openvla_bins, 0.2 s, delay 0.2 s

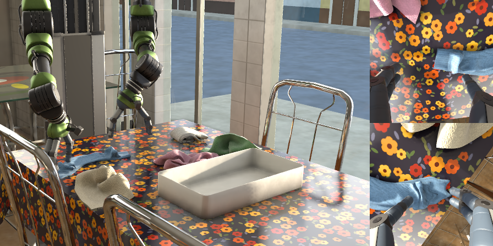R -392 124 1709, -2 97 26, -32 24 -92, 71, tips 0 -45 145, 12 44 146, -12 43 147. L -191 31 1900, -1 97 26, -92 9 -37, 122, tips 0 71 146, 12 -67 147, -12 -69 147. Base. Camera 1391, 2 -96 -26

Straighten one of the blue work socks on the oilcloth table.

128 129 128 128 128 128 145 128 128 128 128 128 128 128 128 128 152 122 146 128 128 128 255 128 128 128 128 128 128 128 128 128 128 128 128
